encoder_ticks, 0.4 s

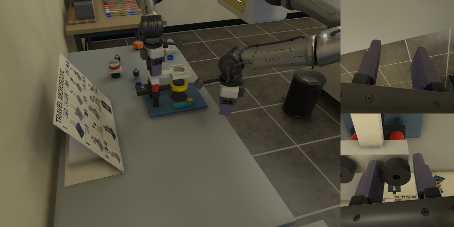R joints 78 -6 -95 76 79 -84 -106, 471 151 195, 0 -1 -100, -16 99 -1, 42. L joints 77 91 -110 134 66 -67 21, 280 410 159, 0 0 -100, -45 -89 0, 44. Torso joints 389. Base. Camera 645 1016 694, -21 -74 -64, -96 27 -1
2939,1980,970,2912,2950,1091,838,42,2927,3082,798,3571,2802,1288,2284,44,389,0,0,2048

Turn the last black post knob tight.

2938,1979,970,2912,2950,1091,839,28,2927,3083,798,3571,2802,1288,2283,44,389,0,0,2048
